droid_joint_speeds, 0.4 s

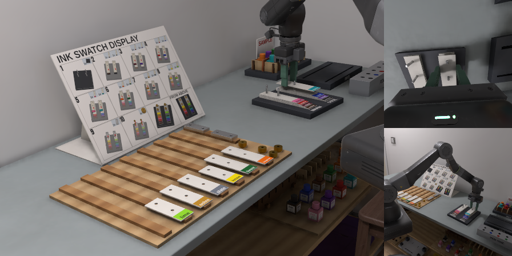R joints 7 65 59 0 57 -24, 691 -141 53, 0 0 -100, 30 -95 0, 39. Torso joints 466. Base. Camera -626 911 566, 82 -43 -37, -48 -88 -4

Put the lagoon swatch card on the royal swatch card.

[-0.01, 0.04, 0.00, 0.01, -0.03, 0.00, 0.74, 0.000, 0.000, 0.000, 0.000]
